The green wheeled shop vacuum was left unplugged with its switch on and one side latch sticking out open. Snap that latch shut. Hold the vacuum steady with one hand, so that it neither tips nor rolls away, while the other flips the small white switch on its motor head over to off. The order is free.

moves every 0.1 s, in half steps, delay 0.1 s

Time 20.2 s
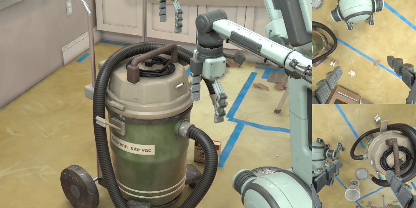C529 R514645657500600500462500592116e594599682 L533656524500600500538500408116e591607463

hold
R500504500 L500504500
R500514500e500514500 L500514500e500514500
R500526500e500528500 L500526500e500528500
R500538500e500538500 L500538500e500538500
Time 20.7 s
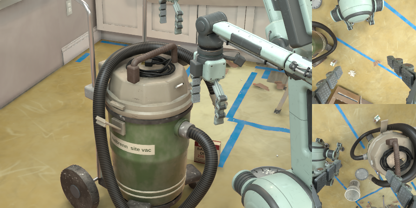C529 R514647657500600500462500592116e594600682 L533659524500600500538500408116e591608463

R500546500e500542502 L500546500e500542498
R500552500e500544504 L500552500e498544498
R500542500e500540502 L500542500e500540500
R500536500e500538500 L500536500e500538500
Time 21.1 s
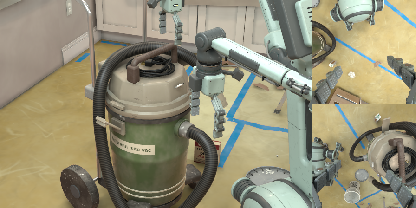C529 R514657657500600500462500592116e594609682 L533669525500600500538500408116e591617462

R500536500e500538500 L500538500e500538500
R500538500e500538498 L500538500e500538500
R500542500e500540500 L500540500e500540500
R500538500e500538500 L500536500e500540500
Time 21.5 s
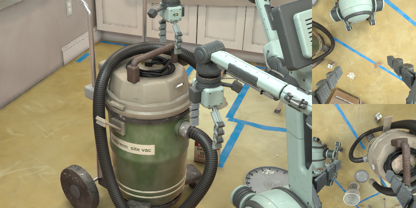C529 R514666657500600500462500592116e594618682 L533677524500600500538500408116e591626462

R500536500e500538498 L500536500e500538500
R500538500e500540500 L500540500e500540500
R500540500e500540500 L500542500e500540500
R500540500e500540500 L500540500e500540500
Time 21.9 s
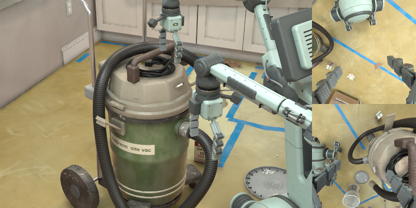C529 R514674657500600500462500592116e594626682 L533686524500600500538500408116e591635462

R500536500e500538498 L500536500e500538502
R500528500e500536496 L500528500e502534504
R500514500e500522496 L500516500e502522502
hold
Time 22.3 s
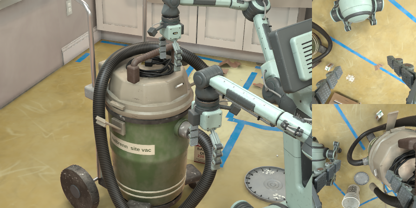C529 R514682657500600500462500592116e594635682 L533693524500600500538500408116e591643463

hold
hold
hold
L500500500
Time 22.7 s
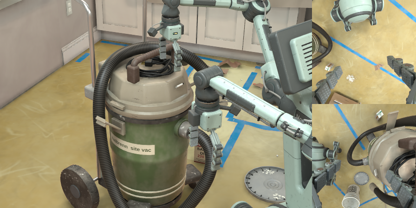C529 R514681657500600500462500592116e594636681 L533693524500600500538500408116e591644463

R500500502500502500460 L500504508502496496500
R500500508500506500460 L502510520504490492500
R502498514500510500460 L504518534506482486500
R502494518500514500500 L506522546508476480500
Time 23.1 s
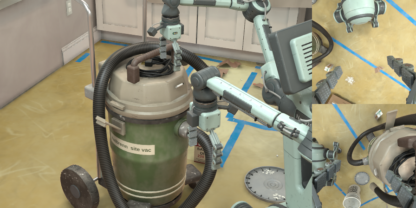C529 R514681658500600500465500594116e594636682 L534694527504600502543500410116e589644464

R502494520500514500500 L506524552508474478500
R502496520500514500460 L506524554508474478500
R502496520500516500460 L506526554510474478500
R502494520500516500460 L506526552510474476500e474520524
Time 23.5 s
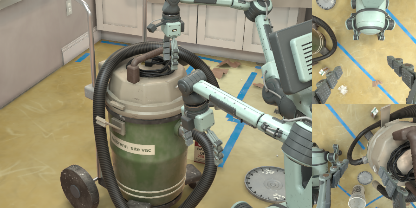C529 R514680663500600500475500597077e596635682 L535700539520597511560496420116e582648470

R502494520500516500460 L504524552510472476500e476518524
R502494520500516500460 L504524554510472478500
R502494520502514500460 L506526554510474478500
R502494520502514500460 L506526554510474478500
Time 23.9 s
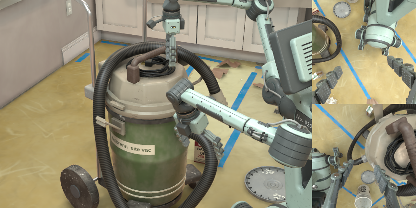C529 R515679667500600499487501599053e597635681 L536705551533591523574490434116e576652476

R502496520500516500460 L504524554510472478500
R502496520500516500465 L504524554510472478500
R502494520500516500500 L506524554510474478500
R502494520500516500500 L504524552510474478500
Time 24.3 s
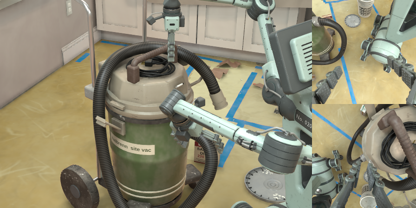C529 R515678672500600500499500600012e598634681 L537711563542583537584480449116e572659479

R502496518500514500500 L504524552510472478500e488528506
R502496518500514500500 L504524554510472478500e490526506
R502494520500516500500 L504522554510472478500
R502496520502516498500e502490492 L504524552510472478500
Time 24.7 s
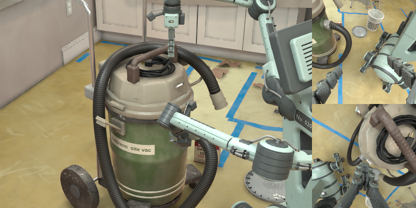C529 R516676676499600499511501599000e599634681 L538716575546572552588468466116e569666481

R500496520502516498500e500490492 L504524554510474478500
R498496518500514500500e500494494 L504526556510474478500
R498498518500514500500 L504526558510472478500
R498496518500516500500 L504526558510472478500
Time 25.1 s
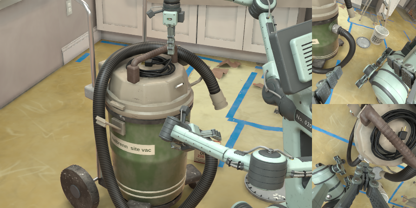C529 R516676680500600500522500597000e599632679 L539722587546560566587454481116e566674483

R498496520500516500500 L504524558510472478500
R496498518500516500500 L504524558510472478500
R496498518500516500500 L504526558510472478500
R496498518502514500500 L502528558510472478500
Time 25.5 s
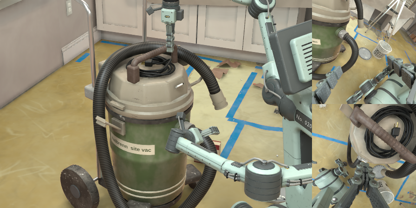C529 R515675684500600499534500594000e598632679 L539727600539547579580441495116e565683484

R496498518502514500500 L502526558510472478500
R494498520500516500500 L504526556508472478500e496536512
R490498526500514500500 L504526556508472478500e498538512
R484500532500512500500 L502526554510472478500e498544516
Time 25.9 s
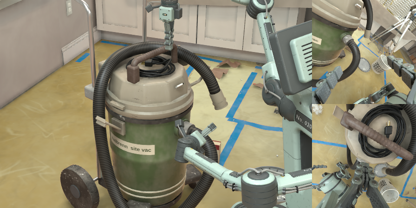C529 R514674689500600500545500589000e596631678 L540733613529535589569428507116e564692486

R478500536500512500500 L502524552510474478500
R476504538500512500500 L502526550510474478500
R474504536502512502500 L500524548510472478500
R472506532502512502500 L502522546508472478500
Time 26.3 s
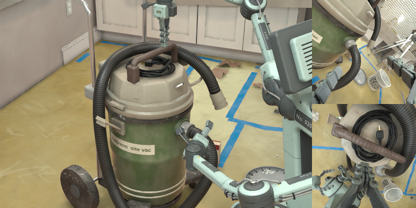C529 R509674697500600499553500585000e590632678 L540739625515524596553416513116e564702490

R470508530500510500500 L502522544508472478500
R468506530500510500500 L500524544508472478500
R468506530502512500500 L500530554508476482500
R468508530502512500500 L502544574508480484500
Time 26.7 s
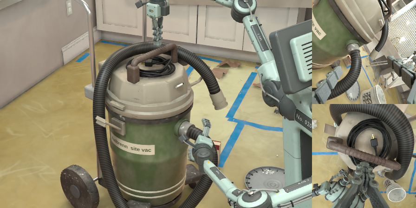C529 R502676703500600499560500580000e582634677 L540744635498517599535408517116e566713494

R468508530500510502500 L500556582508480484500
R468508530500510502500 L497562584508476482500
R472504526502508500500 L498556570506478484500
R478504518502506500500 L500544552504484486500
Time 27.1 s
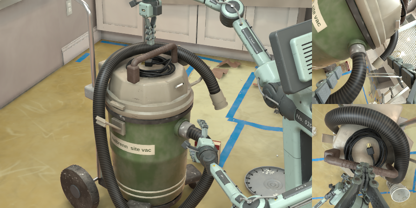C529 R495677710500600499566500575000e571638675 L540756653485512598519403515116e571732510

R488504512500504502500 L498526530502488492500
R496502506 L498510512
hold
hold
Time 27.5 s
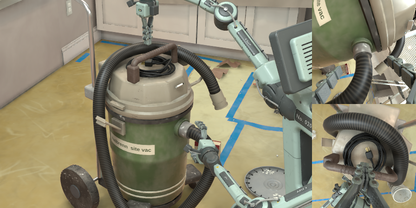C529 R493678712500600499568501573000e565640673 L540761658478511597514402514116e577741518

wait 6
Le506510500
Le506512500
Le508514500
Le512516502
Le514522502
hold
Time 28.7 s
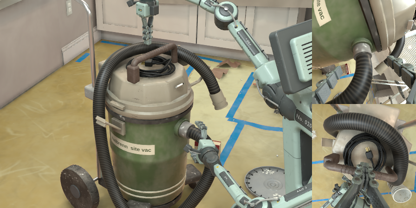C529 R493678712500600500568500573000e565640673 L540761658479511597514402515116e577740518

Le522528502
hold
Le536540508
Le550552514
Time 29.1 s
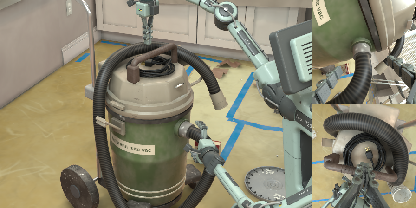C529 R493678712500600500568500573000e565640673 L540761658479512597514402515116e580744518

L498502500500500500483e554552520
R500512500 L498502510e538534526
R502526498e512498506 L496504522
R502540498e520498512 L494504530
